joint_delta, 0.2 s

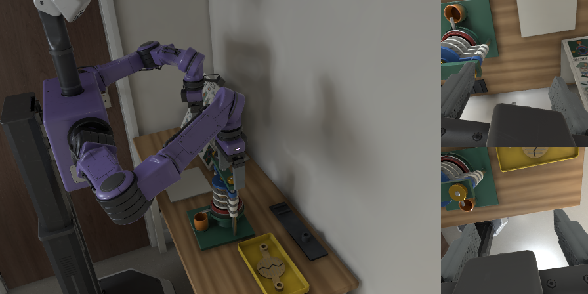R joints 154 84 44 116 -30 -130 77, 406 -393 330, 0 0 -100, 1 -100 0, 94. L joints 101 10 98 92 -36 -123 -73, 421 -54 331, 0 0 -100, 33 94 0, 94. Torso joints 763. Base. Camera 94 -1236 974, 27 81 -52, 93 -36 -6

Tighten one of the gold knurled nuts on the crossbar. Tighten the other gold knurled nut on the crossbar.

done
